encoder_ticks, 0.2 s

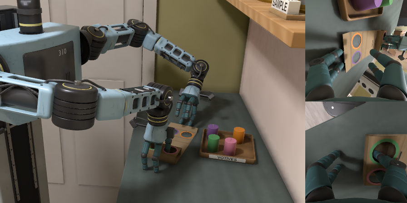R joints 86 -8 -102 75 89 -77 -10, 394 130 15, 0 2 -100, -8 100 2, 71, tips 19 -43 131, 19 44 131, -19 43 131, -19 -43 131. L joints 58 92 -83 88 -38 74 -108, 374 398 42, 4 -74 -67, 5 -67 74, 60, tips 19 38 131, 19 -38 131, -19 -38 131, -19 39 131. Torso joints 655. Base. Camera 785 -687 593, -41 82 -39, 89 46 3
3023,1953,892,2906,3056,1170,1933,71,19,-43,131,19,44,131,-19,43,131,-19,-43,131,2713,3089,1107,3048,1613,2894,820,60,19,38,131,19,-38,131,-19,-38,131,-19,39,131,655,0,0,2048

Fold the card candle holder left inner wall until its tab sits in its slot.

3014,1953,885,2900,3053,1178,1929,69,20,-43,131,19,42,131,-19,43,131,-19,-45,131,2714,3088,1110,3053,1634,2897,820,60,19,38,131,19,-38,131,-19,-39,131,-19,39,132,654,0,0,2048
